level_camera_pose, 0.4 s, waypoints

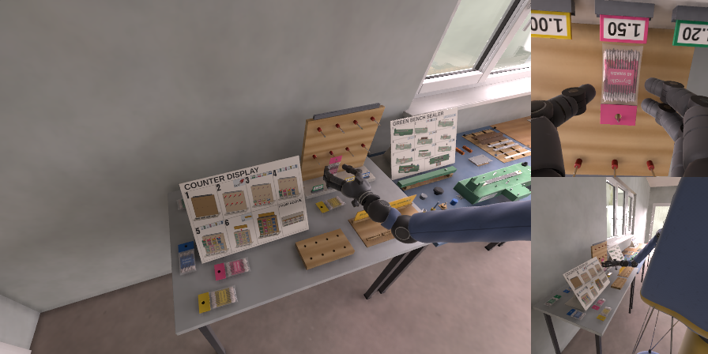R 300 695 741, -32 14 94, -95 -1 -33, 63, tips 0 -44 177, 15 42 178, -15 42 178. Base. Camera 1595, 0 70 71, 100 1 0
R575674435468514594405499467063t500500500i500500500m500500500 B500500500

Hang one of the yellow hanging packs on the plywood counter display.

R575674435468514593405499467061t500504500i500496500m500496500
